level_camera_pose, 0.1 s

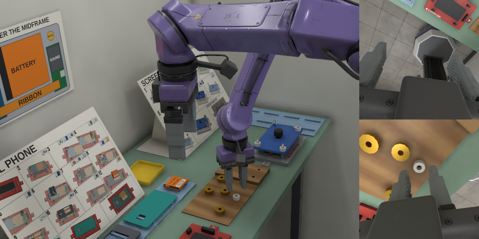R 103 751 1131, 0 100 0, 97 0 24, 30. L -23 408 778, 0 100 0, 21 0 98, 94. Base. Camera 803, -3 43 90, 100 7 0
R526688533500600500597500524030 L494602444500600500521500598094 B500500500

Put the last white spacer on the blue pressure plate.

R526689533
